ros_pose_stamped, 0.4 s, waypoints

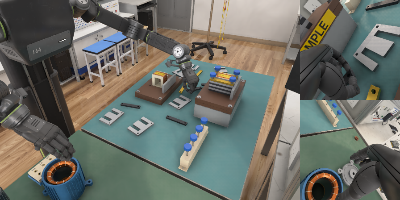R 452 -289 183, 0 0 -100, 93 37 0, 81, tips 13 -10 103, 18 89 104, 3 90 105, -11 90 102, -24 88 86. L 563 368 19, 0 0 -100, -86 50 0, 4, tips 15 -27 90, 15 -51 92, 5 -37 54, -8 -34 49, -18 -33 44. Base. Camera 886 -479 617, -44 68 -58, 85 53 -3
right_pose: {position: {x: 0.4521, y: -0.2890, z: 0.1834}, orientation: {x: -0.560, y: -0.828, z: 0.000, w: 0.001}}
right_gripper: {position: 0.0806}
right_thumb: {thumb_x: 0.0125, thumb_y: -0.0104, thumb_z: 0.1033}
right_index: {index_x: 0.0177, index_y: 0.0890, index_z: 0.1043}
right_middle: {middle_x: 0.0033, middle_y: 0.0896, middle_z: 0.1053}
right_ring: {ring_x: -0.0105, ring_y: 0.0899, ring_z: 0.1022}
right_little: {little_x: -0.0237, little_y: 0.0879, little_z: 0.0858}
left_pose: {position: {x: 0.5628, y: 0.3685, z: 0.0195}, orientation: {x: 0.498, y: -0.867, z: 0.000, w: 0.001}}
left_gripper: {position: 0.0043}
left_thumb: {thumb_x: 0.0151, thumb_y: -0.0269, thumb_z: 0.0904}
left_index: {index_x: 0.0150, index_y: -0.0510, index_z: 0.0916}
left_middle: {middle_x: 0.0052, middle_y: -0.0367, middle_z: 0.0538}
left_ring: {ring_x: -0.0081, ring_y: -0.0335, ring_z: 0.0489}
left_little: {little_x: -0.0178, little_y: -0.0329, little_z: 0.0440}
base: {forward: 0.0000, left: 0.0000, turn_left: 0.000}

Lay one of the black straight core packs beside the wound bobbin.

right_pose: {position: {x: 0.4519, y: -0.2892, z: 0.1834}, orientation: {x: -0.560, y: -0.828, z: 0.000, w: 0.001}}
left_pose: {position: {x: 0.5248, y: 0.3552, z: 0.0689}, orientation: {x: 0.411, y: -0.912, z: -0.010, w: -0.001}}
left_gripper: {position: 0.0000}
left_thumb: {thumb_x: 0.0169, thumb_y: -0.0455, thumb_z: 0.0789}
left_index: {index_x: 0.0193, index_y: -0.0329, index_z: 0.0795}
left_middle: {middle_x: 0.0052, middle_y: -0.0377, middle_z: 0.0531}
left_ring: {ring_x: -0.0081, ring_y: -0.0345, ring_z: 0.0482}
left_little: {little_x: -0.0178, little_y: -0.0340, little_z: 0.0432}
base: {forward: -0.0001, left: 0.0000, turn_left: 0.000}
